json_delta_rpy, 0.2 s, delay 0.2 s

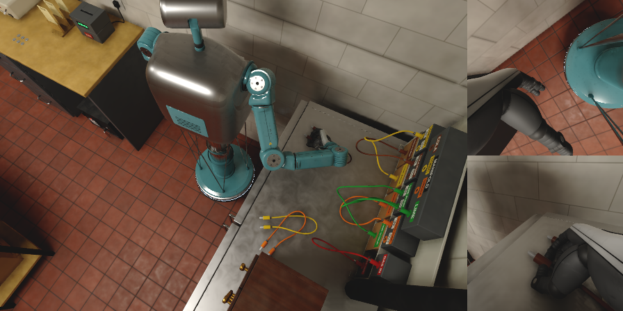R 74 -485 1058, -2 64 -77, 100 3 0, 4, tips 18 33 104, 19 60 104, 6 44 71. L 93 230 657, -75 -4 -66, -65 -16 75, 96, tips 15 12 123, 21 -106 124, 4 -106 125. Base. Camera -591 -467 2282, 33 21 -92, 43 -90 -5

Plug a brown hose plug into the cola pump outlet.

{"right": {"grip": 0.17, "thumb": {"thumb_x": -0.3, "thumb_y": -1.2, "thumb_z": 0.2}, "index": {"index_x": -0.5, "index_y": 1.0, "index_z": 0.2}, "middle": {"middle_x": 0.0, "middle_y": 0.0, "middle_z": 1.2}}}
